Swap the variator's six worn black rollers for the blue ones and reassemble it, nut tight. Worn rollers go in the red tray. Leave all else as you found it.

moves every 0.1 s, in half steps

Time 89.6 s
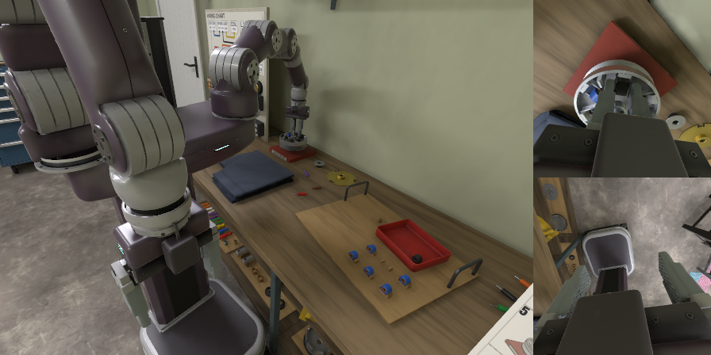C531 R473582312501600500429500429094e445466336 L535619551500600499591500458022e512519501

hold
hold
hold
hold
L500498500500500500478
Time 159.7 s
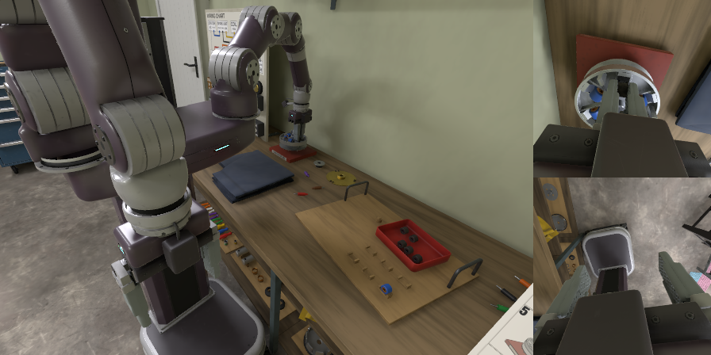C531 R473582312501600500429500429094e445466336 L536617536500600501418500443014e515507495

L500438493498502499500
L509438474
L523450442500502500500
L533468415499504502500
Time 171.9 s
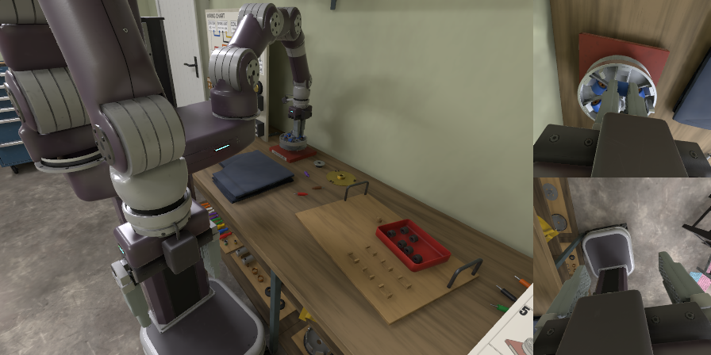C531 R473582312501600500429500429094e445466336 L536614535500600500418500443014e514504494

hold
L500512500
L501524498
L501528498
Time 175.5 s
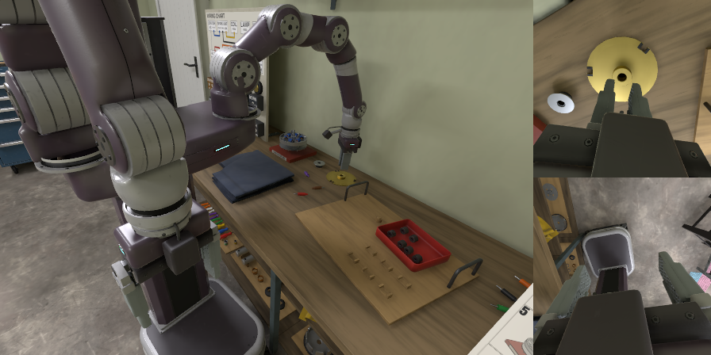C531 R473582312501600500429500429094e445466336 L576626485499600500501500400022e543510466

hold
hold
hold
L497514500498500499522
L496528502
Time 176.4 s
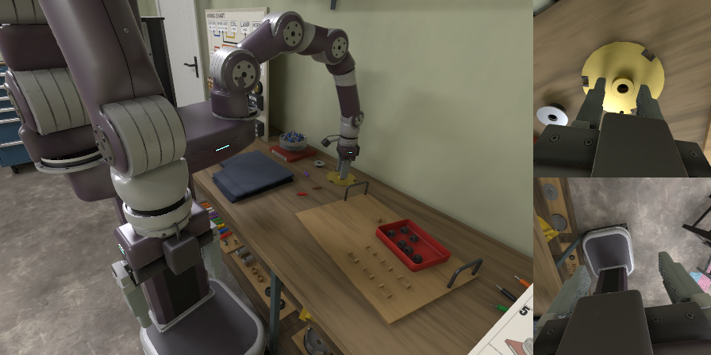C531 R473582312501600500429500429094e445466336 L576635486499600500501500400044e544518467

L496514499
L497502500
hold
hold
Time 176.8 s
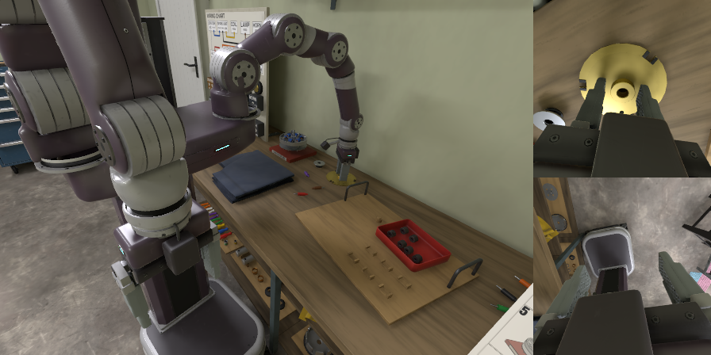C531 R473582312501600500429500429094e445466336 L576637486500600500501500400044e545520468

L498498499500500500460
L498498499500500500460
L498498499500500500460
L497498500500500500490
L497494500500500500490
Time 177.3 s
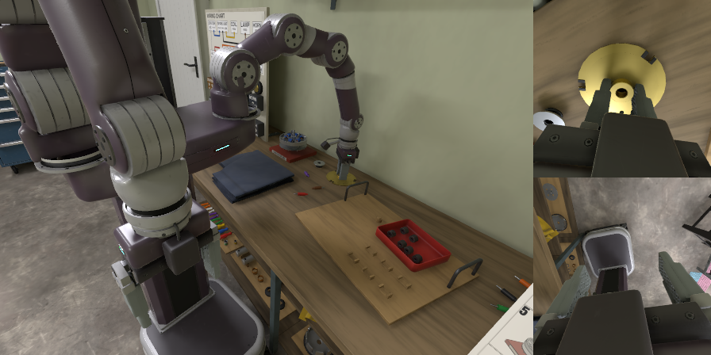C531 R473582312501600500429500429094e445466336 L576637485500600500501500400031e545520468

L497476500500500500490
L497452500
L498422499
L497400500
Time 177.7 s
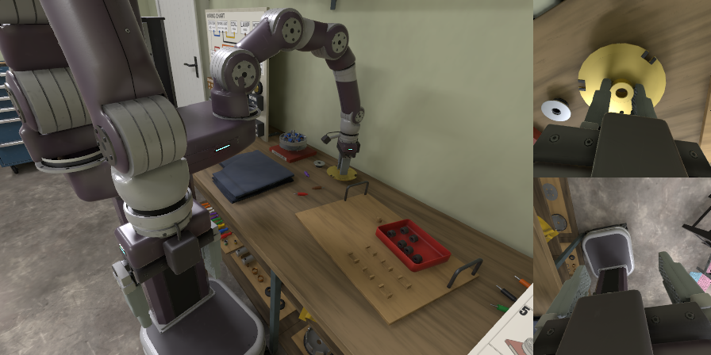C531 R473582312501600500429500429094e445466336 L576629485500600500501500400031e543512467

L491390508
L481394523
L464412545
L447436565
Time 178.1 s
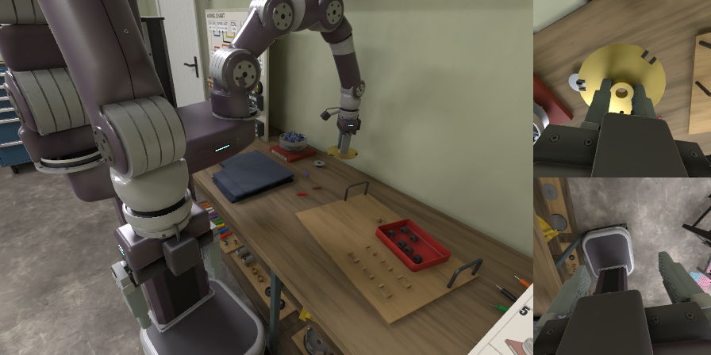C531 R473583312501600500429500429094e445466336 L572608490500600500501500400031e536496467

L433462580
L429482586
L427494588
L427496588
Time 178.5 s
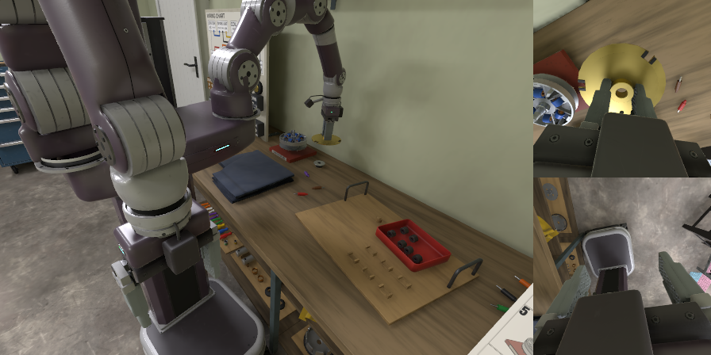C531 R473582312501600500429500429094e445466336 L559604507500600499501499400031e527493477

L427496588
L427496588
L427496588
L427498588
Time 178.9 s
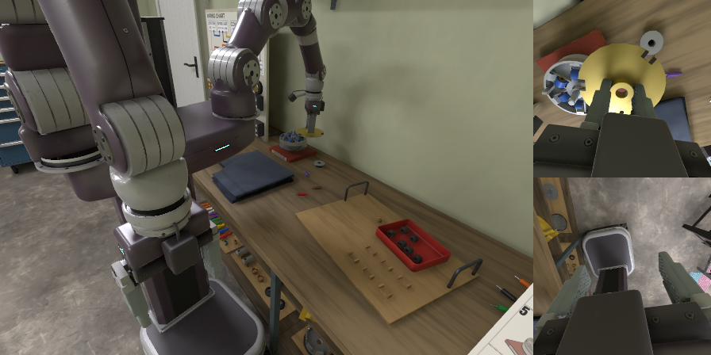C531 R473582312501600500429500429094e445466336 L546604524500600499501499400031e518495487

L429498586
L434500578501498498500
L454510555
L473518530
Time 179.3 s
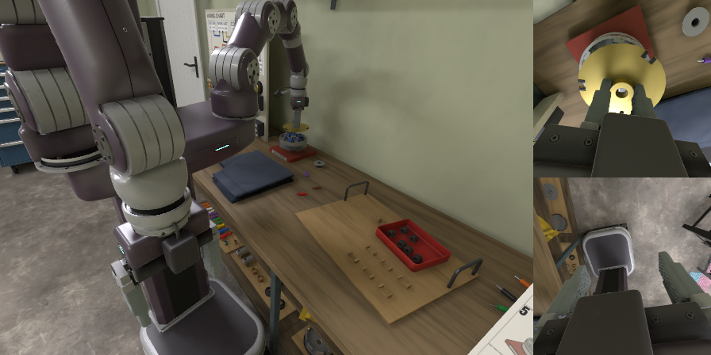C531 R473582312501600500429500429094e445466336 L532605541500600499501499400031e510500495

L489514512
hold
hold
hold
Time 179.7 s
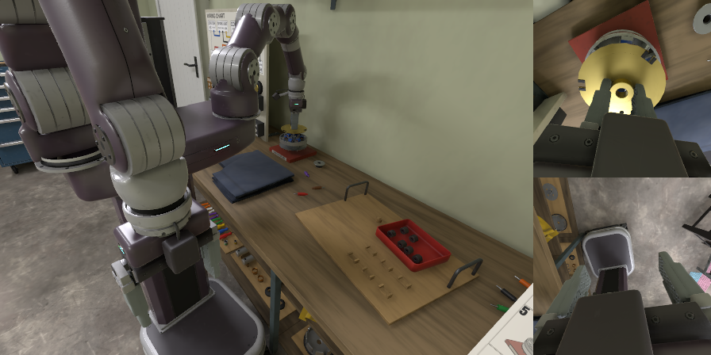C531 R473582312501600500429500429094e445466336 L531607543500600500501500400031e510502496

hold
hold
L498496499
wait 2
L498504496
L500512497
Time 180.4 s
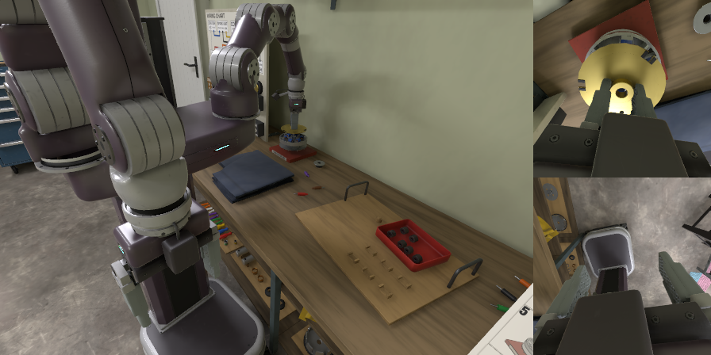C531 R473582312501600500429500429094e445466336 L530608543500600500501500400031e510503496

L500518497
L500518497
L500518497
L498518499
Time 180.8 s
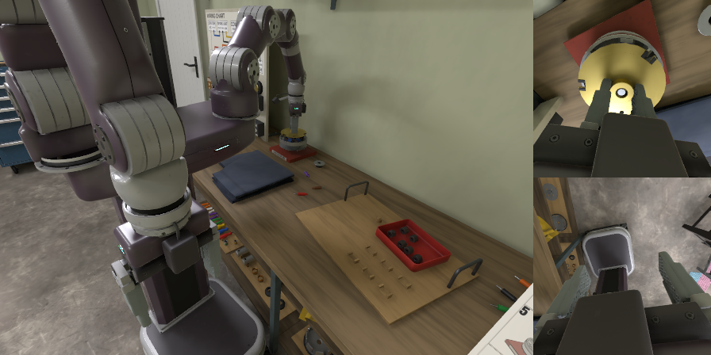C531 R473582312501600500429500429094e445466336 L531612543500600500501500400031e510506497

L498518499
L498514499
L498508499
hold
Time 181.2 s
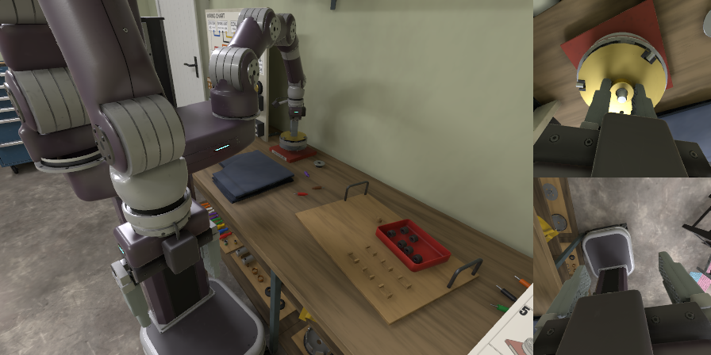C531 R473582312501600500429500429094e445466336 L531615543500600500501500400031e511509498

hold
hold
L498502496500500500529
hold
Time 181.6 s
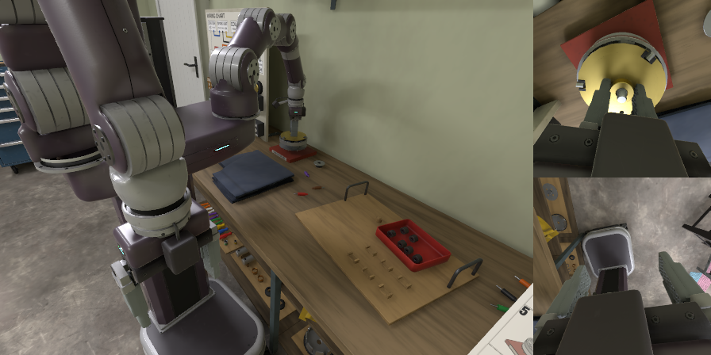C531 R473582312501600500429500429094e445466336 L531616543500600500501500400046e511509498

L498500499
hold
L498494499
L500476497
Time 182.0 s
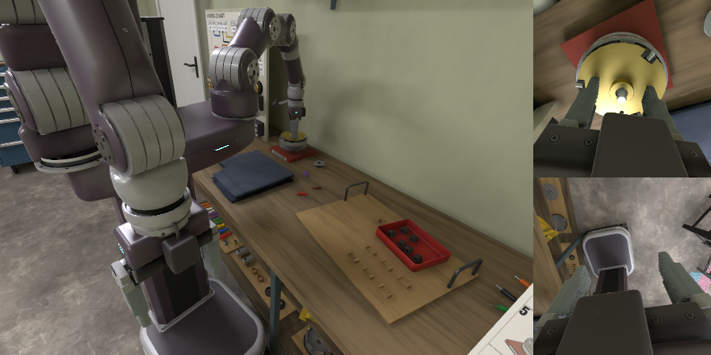C531 R473582312501600500429500429094e445466336 L531615543500600500501500400060e511509498

L501456496500498500500
L511442486500488500500
L523440469500478500500
L542460447499474502500
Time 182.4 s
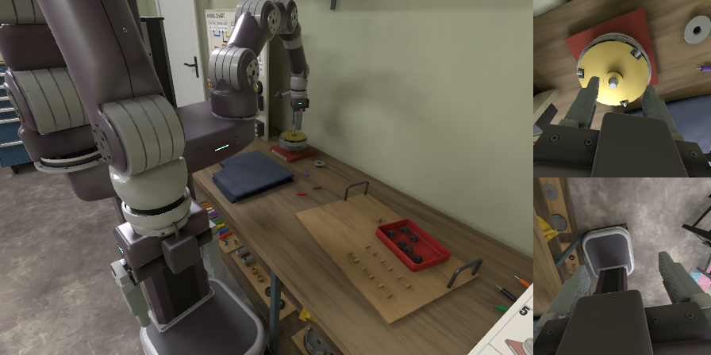C531 R473582312501600500429500429094e445466336 L533605540500600501509501400060e511500494

L558484428499472502500
L564498420499470502500
L564500420500470500500
L563510422498470499500
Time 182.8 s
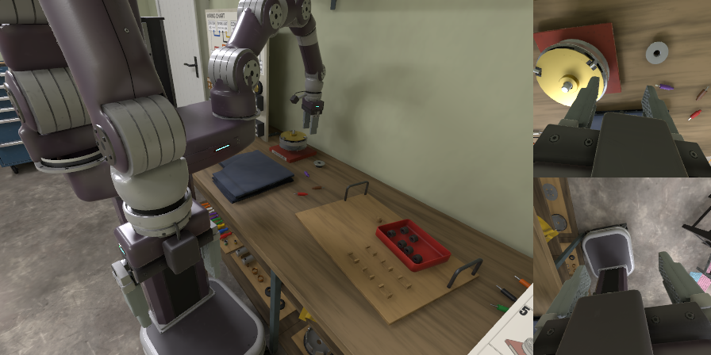C531 R473582312501600500429500429094e445466336 L547604523499600501533501405060e519495486

L556522427498468499500
L545544439498466499500
L536564455500464500500
L520578473500468500500
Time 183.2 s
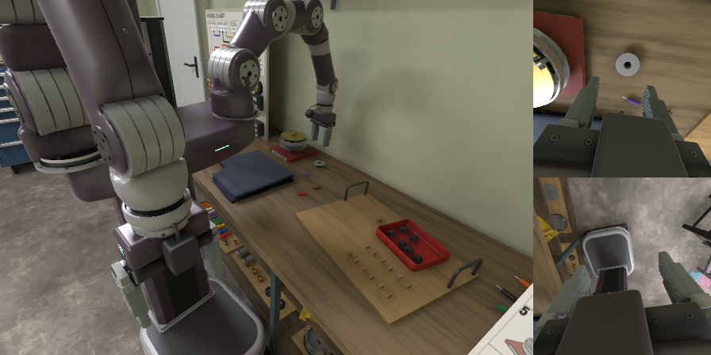C531 R473582312501600500429500429094e445466336 L556612512499600500553501415060e527500481

L510580487500472497500
L502566494500480497500
L500544497501486498500
L498522499
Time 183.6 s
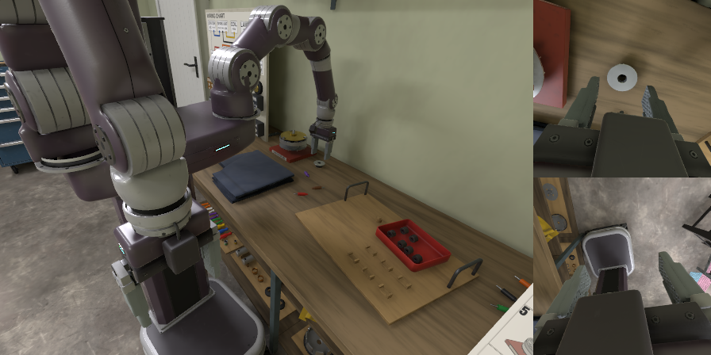C531 R473582312501600500429500429094e445466336 L557627510499600500566500425060e531511483

hold
hold
hold
hold
L497518500
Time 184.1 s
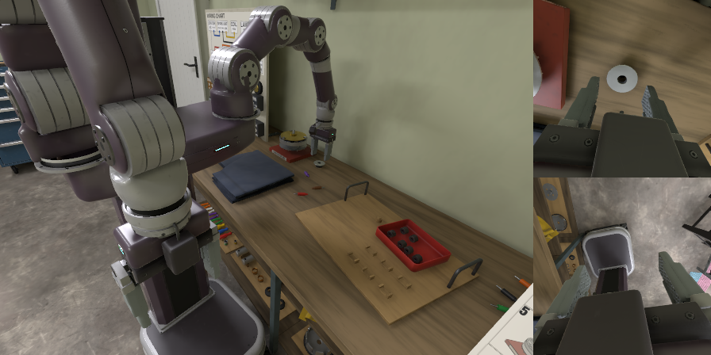C531 R473582312501600500429500429094e445466336 L557627510500600500566500425060e531511483

L498538499
L500542500
L500534500
L498518499
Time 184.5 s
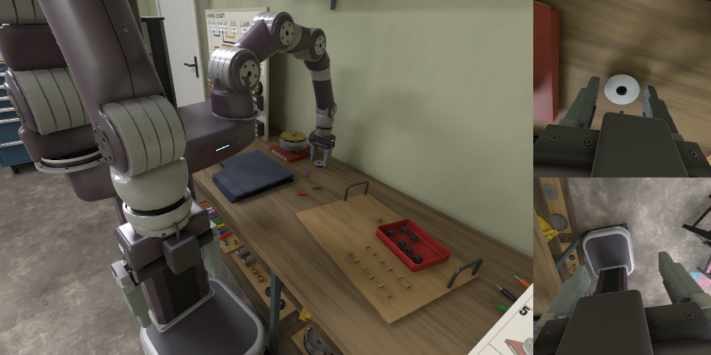C531 R473582312501600500429500429094e445466336 L557635510500600500566500425060e532519484

hold
hold
L497498500500500500460
L497498500500500500460
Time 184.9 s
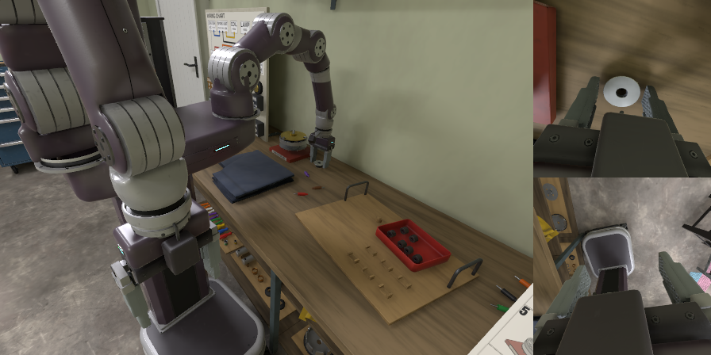C531 R473582312501600500429500429094e445466336 L557636510500600500566500425060e532519484

L498498499500500500460
L498498499500500500490
L498494499500500500490
L498478499500498500490
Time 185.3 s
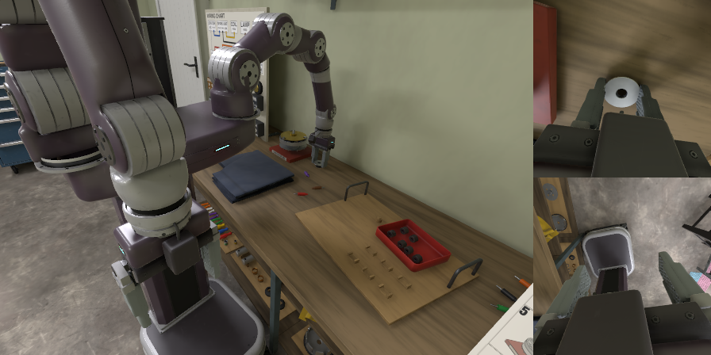C531 R473582312501600500429500429094e445466336 L557636510500600500566500425044e532519484

L498456499500494500500
L500430500500486500500
L497412500498478499500
L492400507498472499500
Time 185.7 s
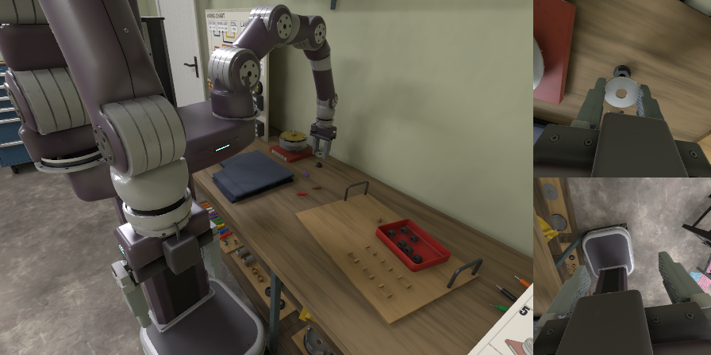C531 R473582312501600500429500429094e445466336 L557626510500600501571500429043e530508482

L483400517499468502500
L468416536499466502500
L454436555499466502500
L440462570499466502500
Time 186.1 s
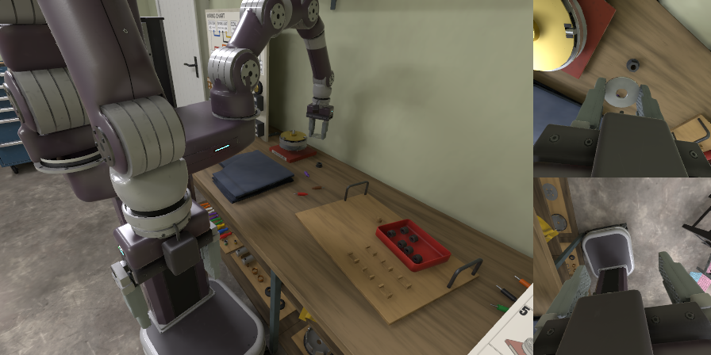C531 R473582312501600500429500429094e445466336 L553607516500600500585500447043e523495483

L434480578500468500500
L430492580500470500500
L430498580502472501500
L435506574502472501500
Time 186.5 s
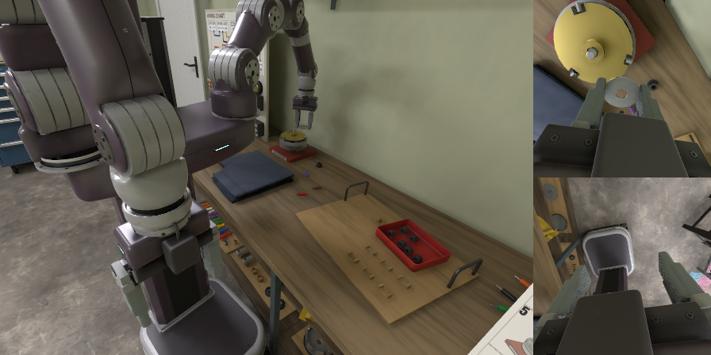C531 R473582312501600500429500429094e445466336 L538604534500600499595500470043e514497491

L445514564502474501500
L466526539502480501500
L485532516502486501500
L496522502
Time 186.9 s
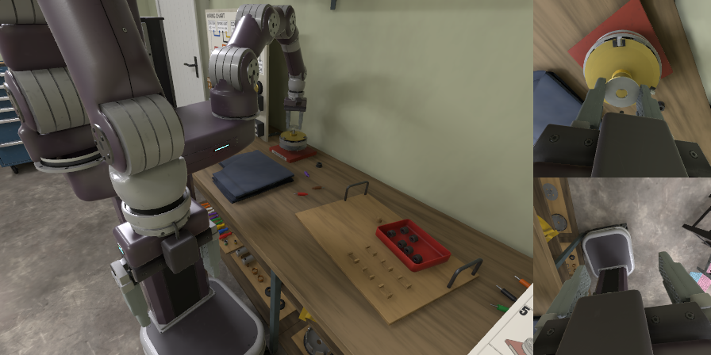C531 R473582312501600500429500430094e445466336 L531609543500600499599500485043e510504497

hold
L500498497501500498500
hold
L498498499
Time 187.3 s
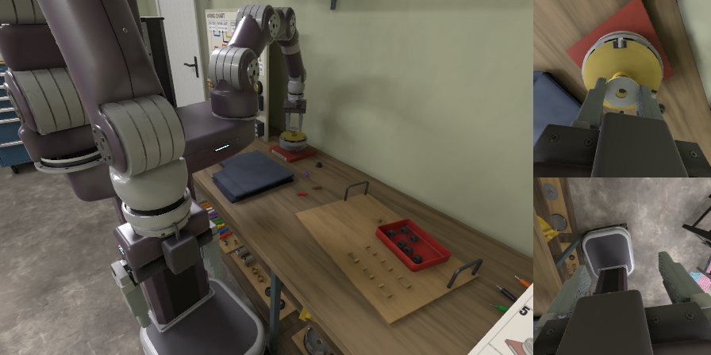C531 R473582312501600500429500429094e445466336 L531610543500600500599500486043e510505497

L498500499
L500508500
L501516498
L500522497
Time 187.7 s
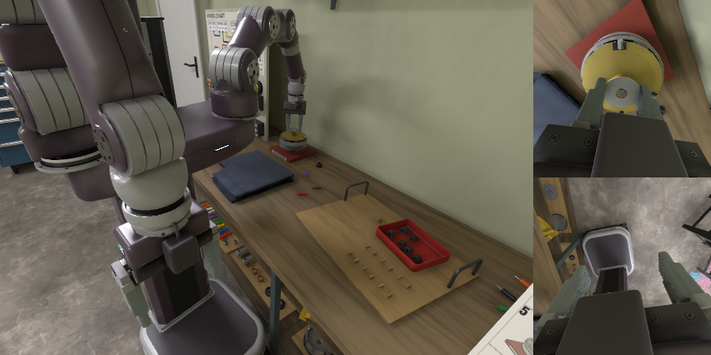C531 R473582312501600500429500429094e445466336 L531612543500600500599500486043e510506498

L498522499
L498514499
hold
hold
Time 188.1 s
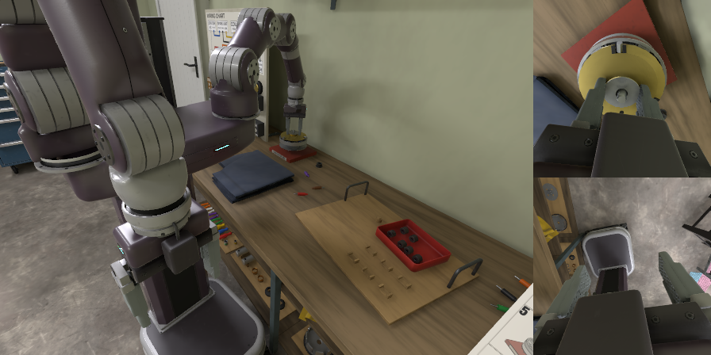C531 R473582312501600500429500429094e445466336 L531615543500600500599500486043e511509498

L498500499500500500515
hold
hold
hold
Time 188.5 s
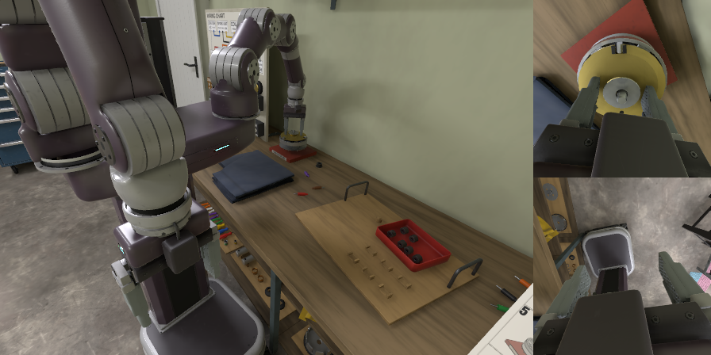C531 R473582312501600500429500429094e445466336 L531615543500600500599500486058e511509498

L500484497
L500464497
L503450492500492500500
L509446484500478500500
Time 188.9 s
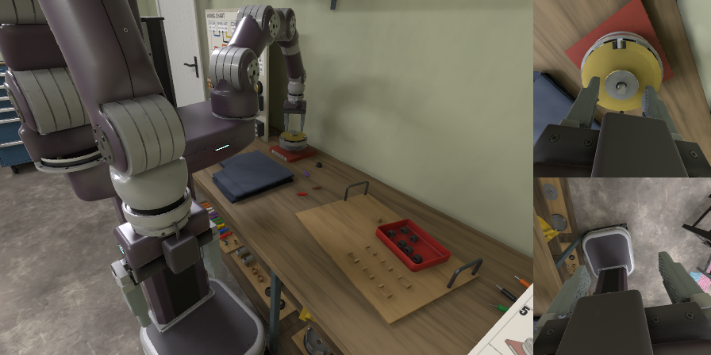C531 R473582312501600500429500429094e445466336 L531611543500600500599500486058e510504497

L523458469500468500500
L537476453500464500500
L550490440499464502500
L553496435499462502500
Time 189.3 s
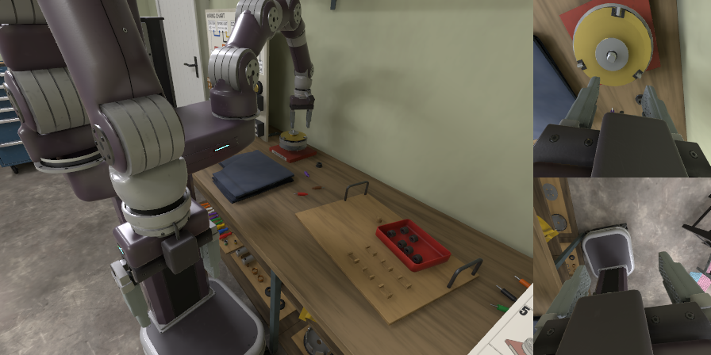C531 R473582312501600500429500430094e445466336 L538604534500600500599500512058e514497491

L553498435500462500500
L550502433500464500500
L548504439498464499500
L543512445498464499500
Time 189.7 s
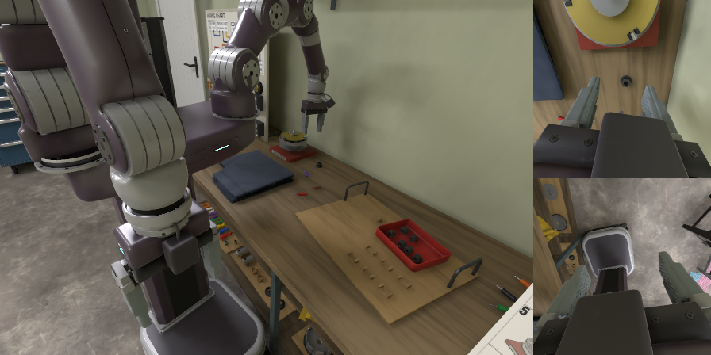C531 R473582312501600500429500429094e445466336 L549604521499600500592500539058e521495484

L536522455498464499500
L529534461500464500500
L524544471500464500500
L517554478500462500500
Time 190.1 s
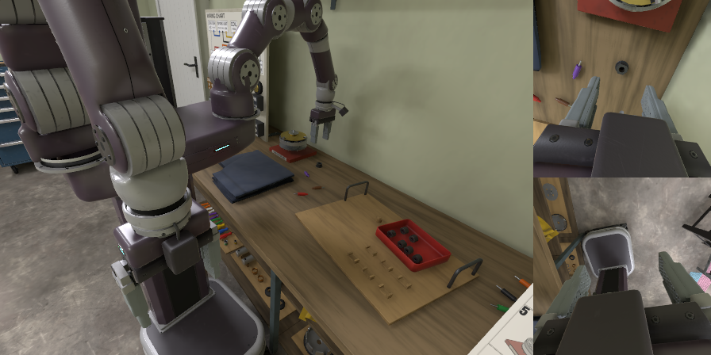C531 R473582312501600500429500429094e445466336 L555610513499600500581501559058e527499481

L511562486501464498500
L503568492501466498500
L500560497501472498500
L497544500501480498500
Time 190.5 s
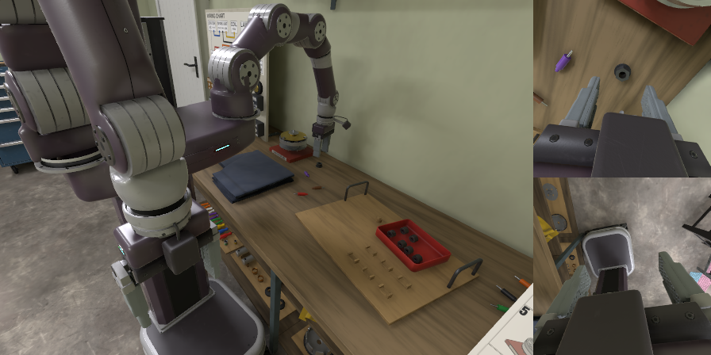C531 R473582312501600500429500429094e445466336 L557624510499600500563501578058e531510482

L497526500501488498500
hold
L498500499
hold
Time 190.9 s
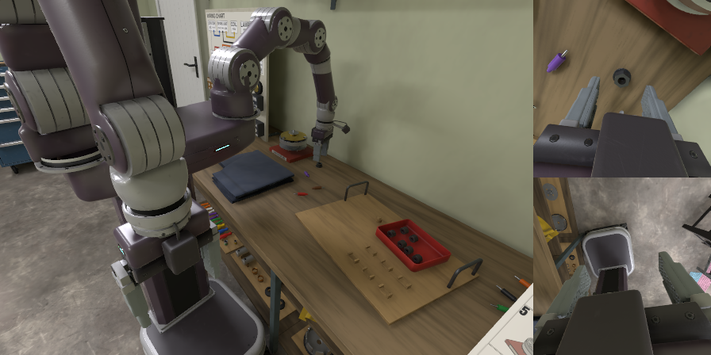C531 R473582312501600500429500429094e445466336 L557629510499600500557500582058e531513483

hold
L498518499500498500476
L500538500
L500544500
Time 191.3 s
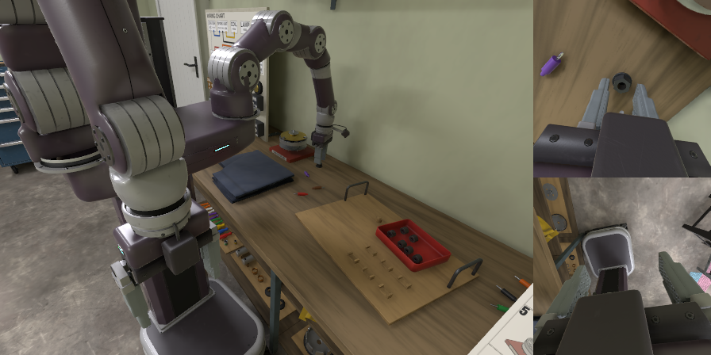C531 R473582312501600500429500429094e445466336 L558634510499600500556501583034e532516484

L498534499
L497518498
hold
hold
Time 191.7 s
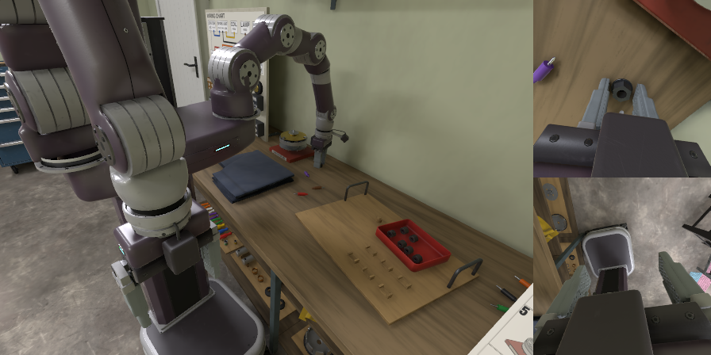C531 R473582312501600500429500429094e445466336 L558638510499600500556500583034e532521484

L500498500
hold
L498498499498500499466
hold
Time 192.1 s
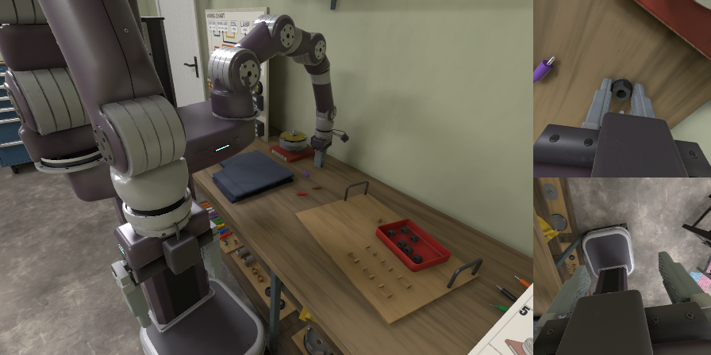C531 R473582312501600500429500429094e445466336 L558638510500600500556501583021e532521484

hold
hold
L500494500
L500478500501498498500
L498456499501494498500
